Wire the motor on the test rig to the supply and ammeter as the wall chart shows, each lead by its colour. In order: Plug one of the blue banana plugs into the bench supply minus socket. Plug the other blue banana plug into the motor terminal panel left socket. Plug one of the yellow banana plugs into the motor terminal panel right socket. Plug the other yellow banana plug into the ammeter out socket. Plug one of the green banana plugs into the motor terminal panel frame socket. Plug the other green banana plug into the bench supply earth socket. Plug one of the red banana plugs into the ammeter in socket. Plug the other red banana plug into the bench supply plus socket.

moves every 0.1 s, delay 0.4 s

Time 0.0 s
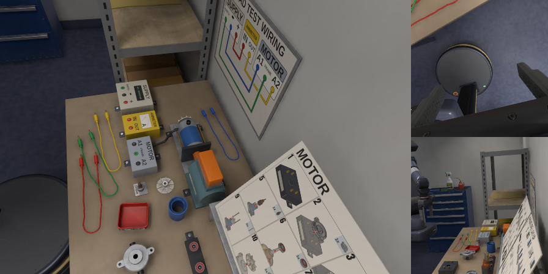C554 R400631287501600500516500401110e336539331

hold
B504498502
B513494506
B524488511
B536483517
B545479521
B552476525
B554475526
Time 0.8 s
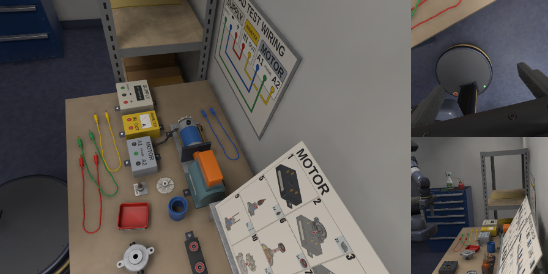C554 R406630287501600500517500402110e342539330

B554475525
B553476525
B545479522
B537482518
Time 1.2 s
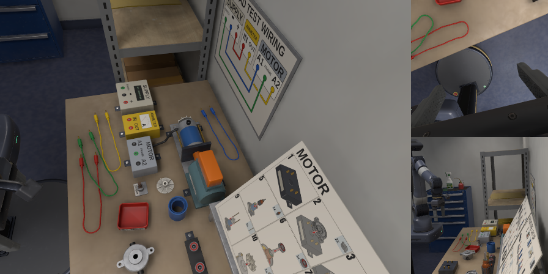C554 R433631288501600500524500403110e365539327

B526487513
B514493507
hold
hold
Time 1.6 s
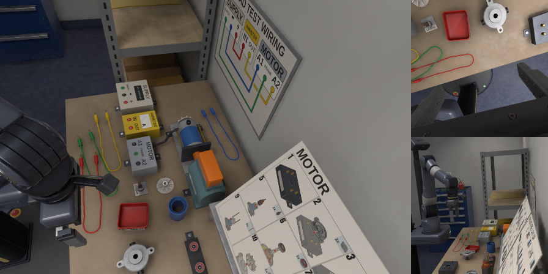C554 R459631291500600500531500405110e388539325

hold
hold
R501500501501502500494
R502501504501505500488
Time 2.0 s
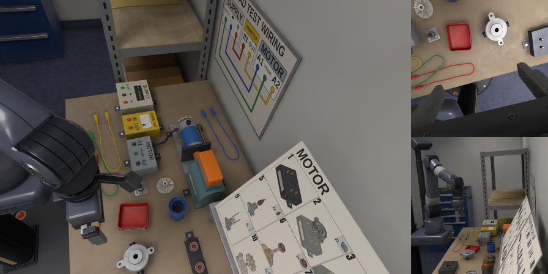C554 R462631291501600500532500405110e392539325

R507503512502508501500
R513505522503509502494
R521509534504510503500
R527511543505511503495
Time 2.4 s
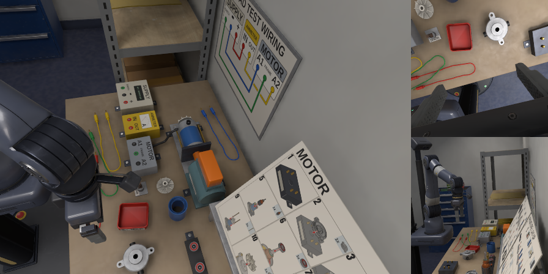C554 R463631292501600501529501404098e392539324

R531513550506512504500
R531513551505513505494
R531512551505515505500
R530511549504516504494
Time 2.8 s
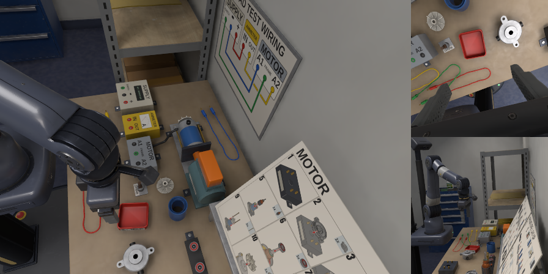C554 R472635306497600507513507401087e400541325

R529512548504517505500
R528512547504517505494
R527511546503517505500
R525511545503518505494
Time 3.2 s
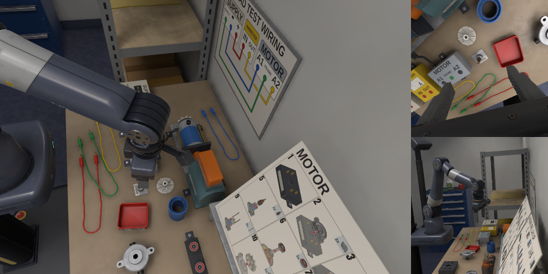C554 R486640328492599515491514401075e415546328

R525511544503518505500
R526512545503518505494
R526513545502518505500
R526514546502519506494
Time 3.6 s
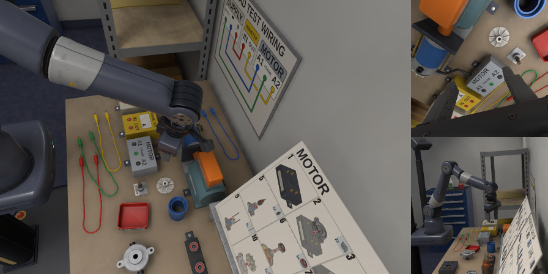C554 R498645348488597522464516408063e428554333

R525515547503518506500
R525519549503519506495
R524523548503518506500
R523527548503517507494
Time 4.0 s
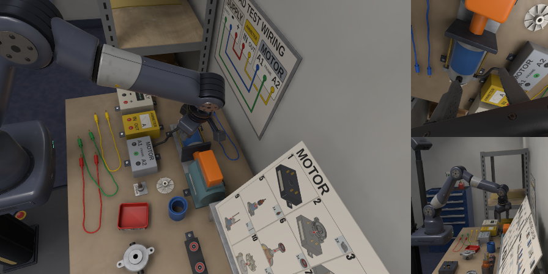C554 R510651368486595528439514422051e440564341

R518532543502515507500
R512533533501512506500
R506530522501509505500
R501524512500507504500
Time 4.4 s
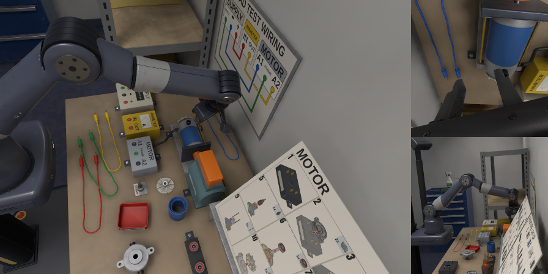C554 R521662390484592536419509443040e452582350

R499515505500504503500
R499507502500502502500
R500503500
hold
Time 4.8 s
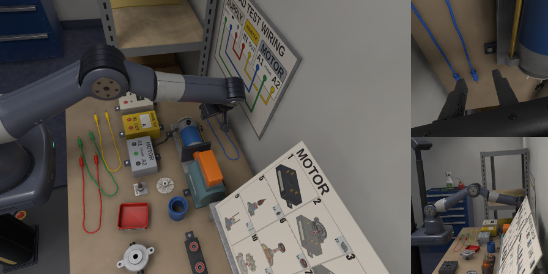C554 R525675401482590539411501455040e458596356

R499499499
hold
R499499499501500500497
R499500501
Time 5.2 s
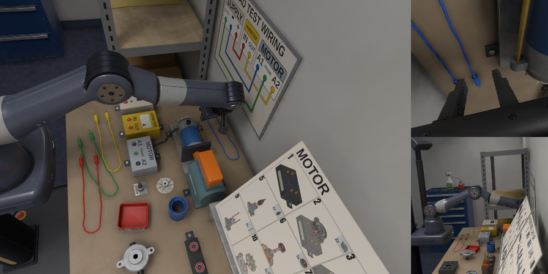C554 R525677402481590539410499457040e459599356

R498500505500500500496
R496503517500501500500
R495507527500501499497
R495511528
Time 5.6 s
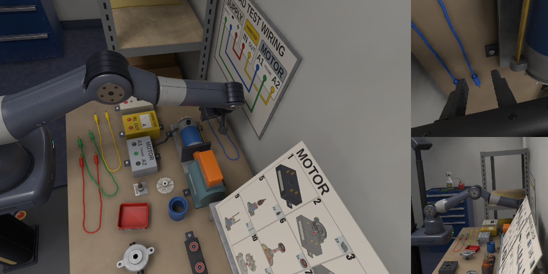C554 R525677402481590540410500457037e459598356

R496513522
R497510513500499500500
R497506506
R498502501
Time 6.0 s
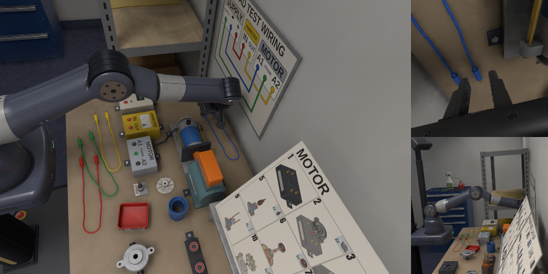C554 R523681412482590540409500458030e458602362

hold
hold
hold
hold
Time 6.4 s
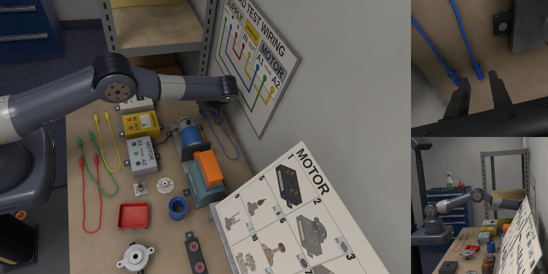C554 R522684416481590539410500457030e458605364

R499498499
hold
R499498499
hold
R499499499
hold
R499501499
R499504499500500500495
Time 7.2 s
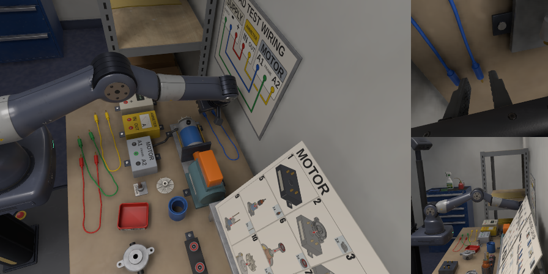C554 R522684416481590539410500457030e458605364

R499505499500501500500
R500505500501501500493
R500504500
R499504499
R499503499
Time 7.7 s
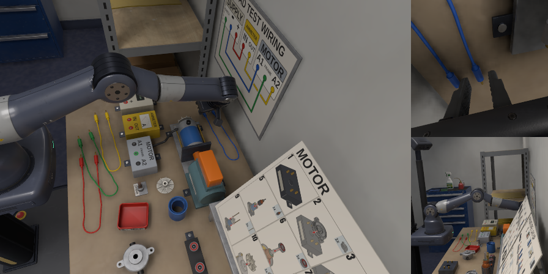C554 R522685416481590539410500457025e458605364

R499503499
R499503499
R499502499
R500502499
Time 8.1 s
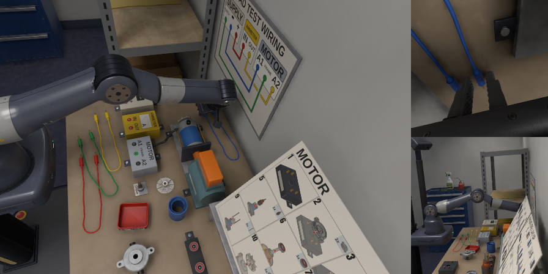C554 R522688416481590540409500458021e459607364

R500502500
R499499499
hold
hold
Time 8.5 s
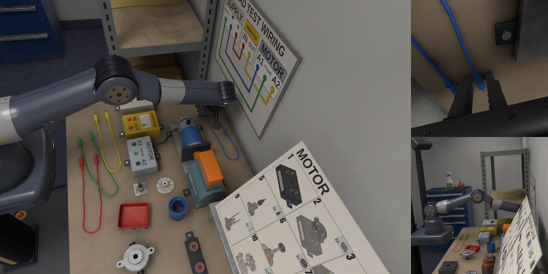C554 R522689416481590540409500458021e459607364

hold
hold
hold
R500499500500500500478
hold
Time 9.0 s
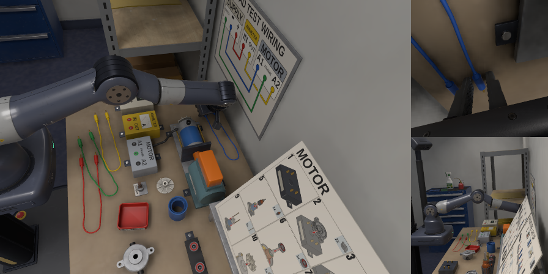C554 R522689416481590540409500458021e459607364

hold
hold
hold
hold
R499495499
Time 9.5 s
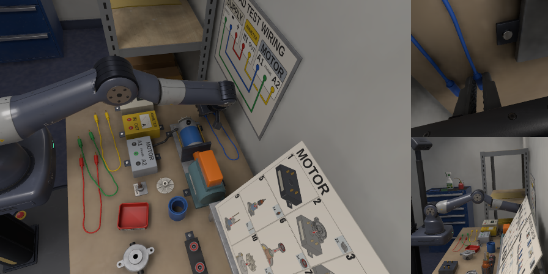C554 R522689416481590540409500458011e459608364

R499489499499500499500
R497477499498499497500
R494465498497498496500
R487452498496496495500
R479447498495495493500
R470447497494495491500
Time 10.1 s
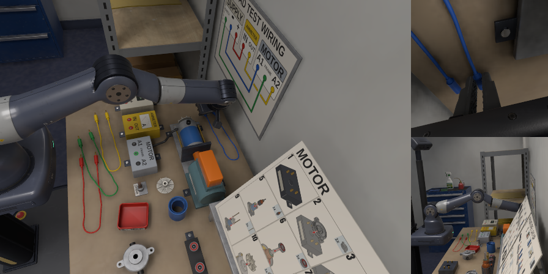C554 R522686416482590539409501458011e457603364

R463451496493494491500
R458457496492493489500
R455464495491492488500
R451468494490491486500
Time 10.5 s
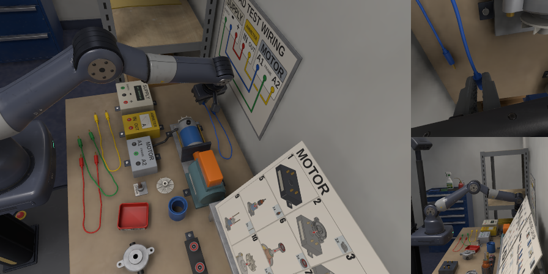C554 R516665416489594533412506452011e446580364

R450474493489490484500
R451479493488489483500
R453484493487489483500
R456487494488489482500
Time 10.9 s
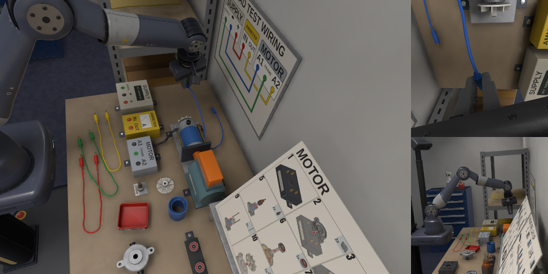C554 R497648414503598520420514442011e424557362

R460491494489490483500
R464494494488490484500
R468496495488490484500
R469499495489490484500
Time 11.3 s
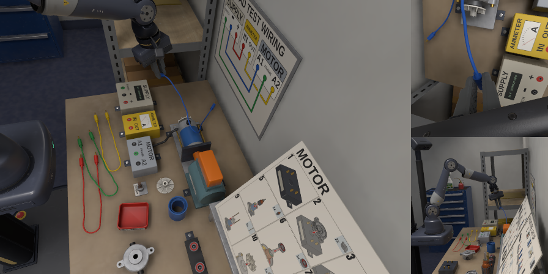C554 R476639412527596504436521426011e402545357

R470501496489490484500
R470504497488490483500
R471509499488489482500
R474516502487488481500
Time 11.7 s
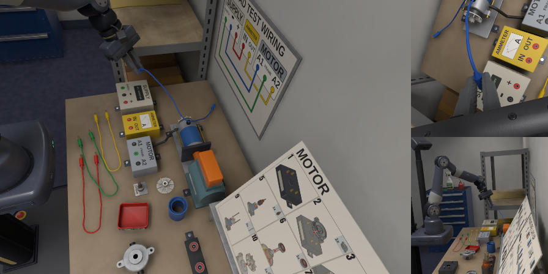C554 R460637410551586494454521414011e390541354

R478522505487489481500
R487529510489490483500
R497533513491492487500
R504530512494494491500
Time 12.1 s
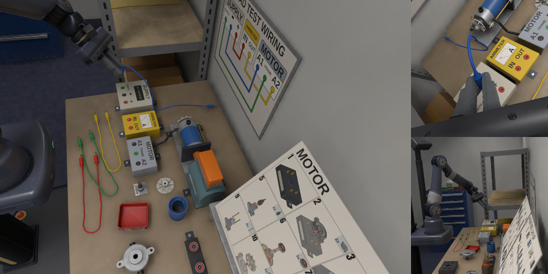C554 R447640410573568489474513404011e384543361

R507523508497496495500
R506514503499498498500
R504507500
R501502500500500499500
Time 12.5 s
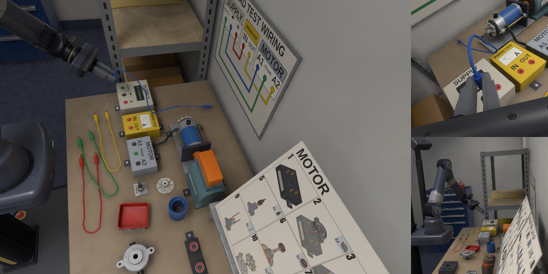C554 R442654415588547491489501401011e384553382

hold
hold
hold
hold
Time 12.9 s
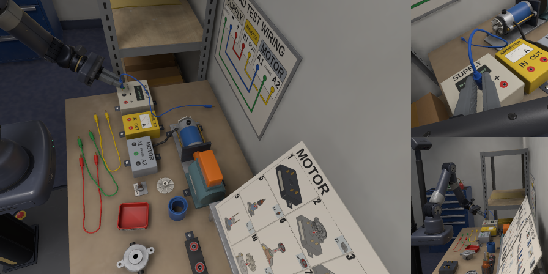C554 R445659417589544492491500400011e386557387

hold
R501500498
hold
hold
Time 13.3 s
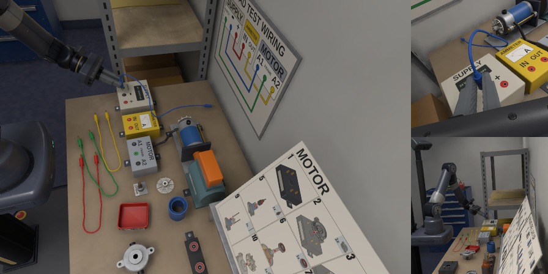C554 R444659417590543492491500400011e386557387

hold
hold
hold
hold
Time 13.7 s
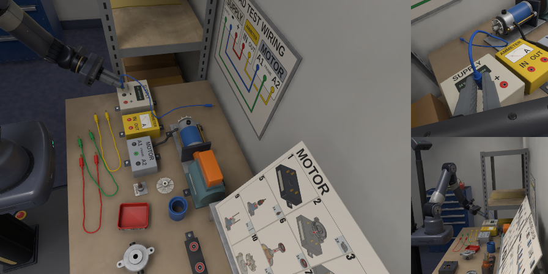C554 R445659417590544492491500400011e386557387

hold
hold
hold
hold
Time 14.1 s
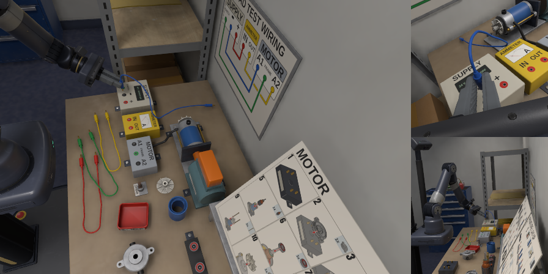C554 R445659417590544492491500400011e386557387

hold
hold
hold
hold
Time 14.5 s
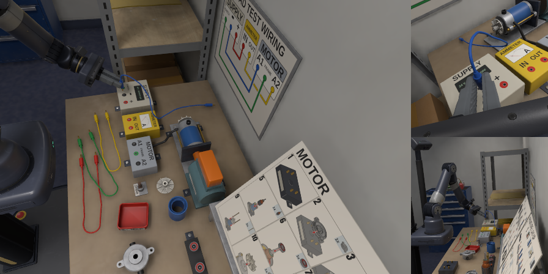C554 R445659417590544492491500400011e386557387

hold
hold
hold
hold
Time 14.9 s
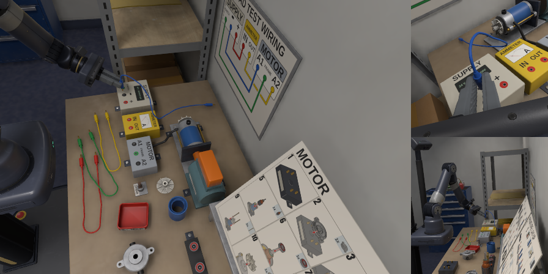C554 R445659417590544492491500400011e386557387

hold
hold
hold
hold
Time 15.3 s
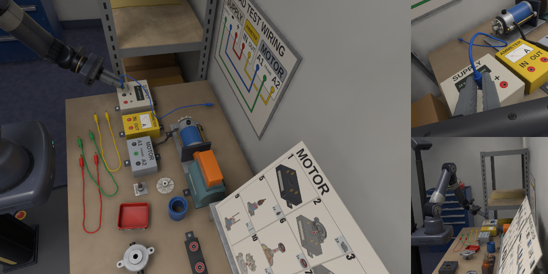C554 R445659417590544492491500400011e386557387

hold
hold
hold
hold
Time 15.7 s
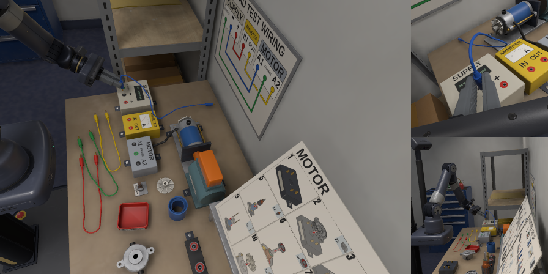C554 R445659417590544492491500400011e386557387

hold
hold
hold
hold
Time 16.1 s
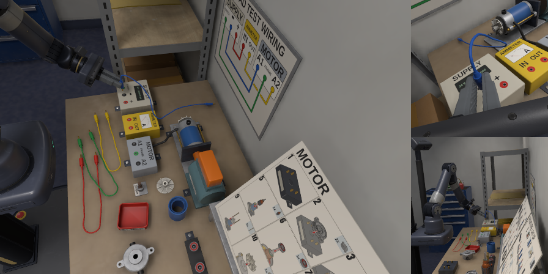C554 R445659417590544492491500400011e386557387

hold
hold
hold
R500502499
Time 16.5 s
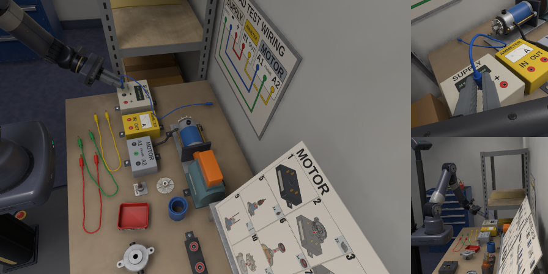C554 R445659417590544492491500400011e386557387

R500504499
R500505499
R500504499
R501504499
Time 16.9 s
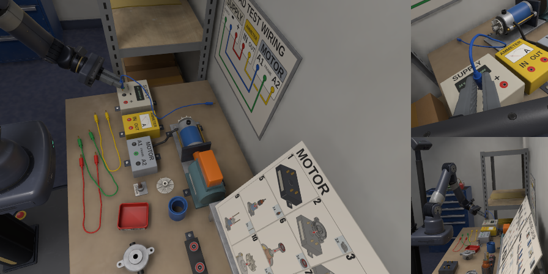C554 R445659417590544492491500400011e386557388

R501505499
R500505499
R500504499
R500504499
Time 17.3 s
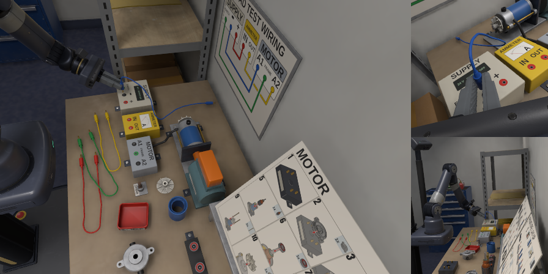C554 R445662417590544492491500400011e386558389

R500504499
R500505499
R500505499
R500505499
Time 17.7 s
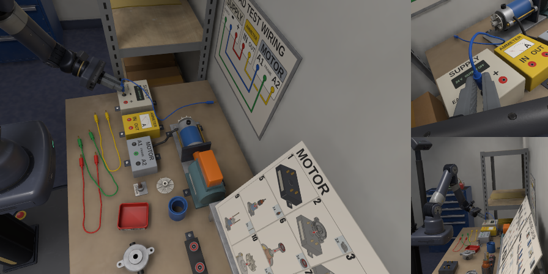C554 R445664417590543492491500400011e387560391

R500505500
R500506500
R500506499
R500506499
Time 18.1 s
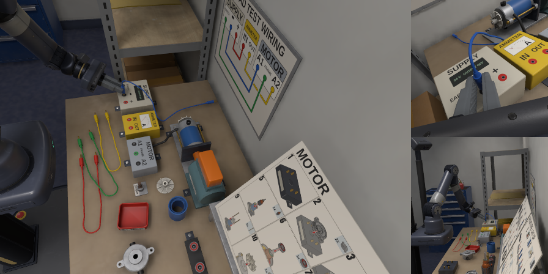C554 R445666417590543492491500400011e387562393

R500507499
R500509499
R500509499
R500506499
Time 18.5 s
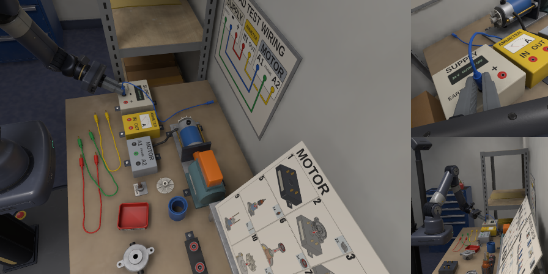C554 R445668417590542492491500400011e387563395

hold
hold
R500502500500500503510
R500499499500500503509
